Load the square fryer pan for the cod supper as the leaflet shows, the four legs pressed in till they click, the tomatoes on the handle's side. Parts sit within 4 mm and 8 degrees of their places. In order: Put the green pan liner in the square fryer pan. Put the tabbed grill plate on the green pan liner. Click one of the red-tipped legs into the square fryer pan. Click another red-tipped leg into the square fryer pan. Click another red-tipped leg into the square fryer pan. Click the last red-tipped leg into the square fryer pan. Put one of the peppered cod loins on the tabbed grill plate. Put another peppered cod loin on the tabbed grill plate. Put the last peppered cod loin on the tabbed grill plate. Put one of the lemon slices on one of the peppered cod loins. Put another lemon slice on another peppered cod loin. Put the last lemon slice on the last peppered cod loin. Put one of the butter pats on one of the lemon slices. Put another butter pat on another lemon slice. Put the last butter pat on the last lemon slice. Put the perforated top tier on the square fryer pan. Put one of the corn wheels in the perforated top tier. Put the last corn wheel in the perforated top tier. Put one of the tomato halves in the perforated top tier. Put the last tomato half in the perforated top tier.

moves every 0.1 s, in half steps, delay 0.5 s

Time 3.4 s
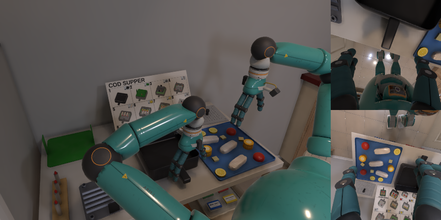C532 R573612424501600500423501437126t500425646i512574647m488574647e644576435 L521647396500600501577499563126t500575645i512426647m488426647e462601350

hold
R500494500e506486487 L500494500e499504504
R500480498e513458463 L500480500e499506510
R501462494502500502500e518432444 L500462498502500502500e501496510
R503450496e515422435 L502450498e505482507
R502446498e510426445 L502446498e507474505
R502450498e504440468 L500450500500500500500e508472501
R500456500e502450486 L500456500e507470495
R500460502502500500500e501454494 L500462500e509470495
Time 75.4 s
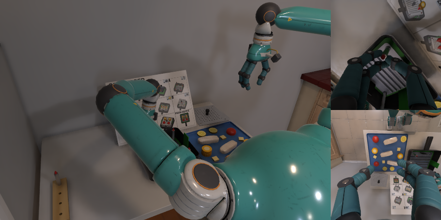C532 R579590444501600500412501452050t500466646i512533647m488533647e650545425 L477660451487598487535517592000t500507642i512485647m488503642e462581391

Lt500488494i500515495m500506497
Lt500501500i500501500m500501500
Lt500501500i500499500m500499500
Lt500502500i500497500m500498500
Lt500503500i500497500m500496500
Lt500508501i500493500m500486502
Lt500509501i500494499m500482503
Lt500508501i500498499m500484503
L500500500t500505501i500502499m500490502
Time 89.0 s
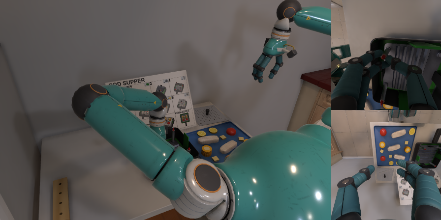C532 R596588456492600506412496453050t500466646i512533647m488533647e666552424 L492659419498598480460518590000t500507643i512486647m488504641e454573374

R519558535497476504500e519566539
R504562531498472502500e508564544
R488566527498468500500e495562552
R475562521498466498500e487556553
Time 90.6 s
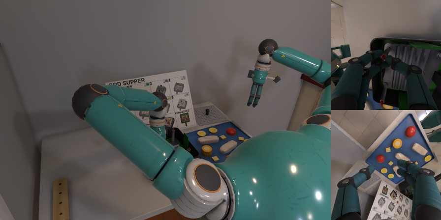C532 R595627478492600496474494404050t500466646i512533647m488533647e666595458 L492660419498598480460518590000t500507643i512486647m488504641e454573374

R494502499502494498500
R498500500 Lt500477486i500529486
hold
hold
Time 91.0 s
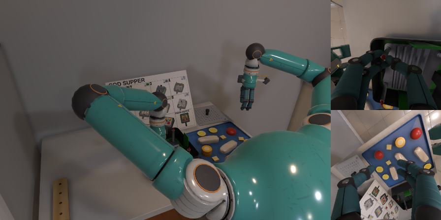C532 R587630477499600500494500400050t500466646i512533647m488533647e657594464 L491659419498598480460518590000t500507643i512486647m488504641e454573374

Lt500479488i500527488m500509495
Lt500490495i500513495m500504498
Lt500501500i500499500m500499500
Lt500501500i500498500m500498500
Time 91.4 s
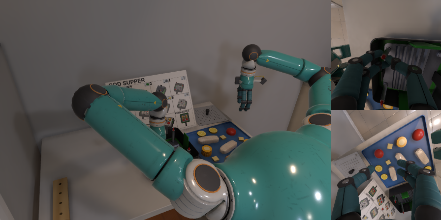C532 R585631477501600502499502400050t500466646i512533647m488533647e655594465 L492659419498598480460518590000t500507643i512486647m488504641e453573374

Lt500502500i500497500m500497500
Lt500503499i500497499m500496500
Lt500508501i500494499m500485503
Lt500508501i500495499m500483504
Lt500507502i500499500m500484504
Li500501500m500490503
Lt500503501m500494502
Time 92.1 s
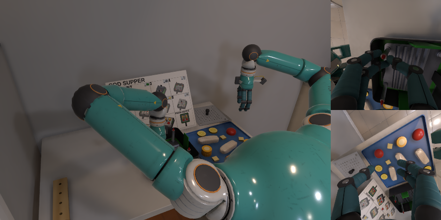C532 R585631477501600502499502400050t500466646i512533647m488533647e655594465 L492659419498598480460518590001t500510643i512483648m488502641e453573374

R489504505 L500486500
R474510511502496500500e479498509 L498468500
R451520519506492501500e459498516 L490442499
R427526530508490501500e436506525 L478418497502500500500
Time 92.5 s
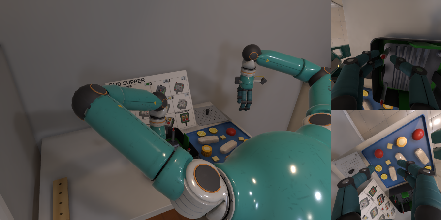C532 R585631477501600502499502400050t500466646i512533647m488533647e655594465 L492659419498598480460518590020t500518645i512479647m488485645e453573374

R414534534508488499500e425516528 L454420498506502499500
R412536534510486501500 L426436496510500497500m500499500
R425544530510486501500 L408462493514500498500
R442554524510488501500 L400484494516500498500e472512425
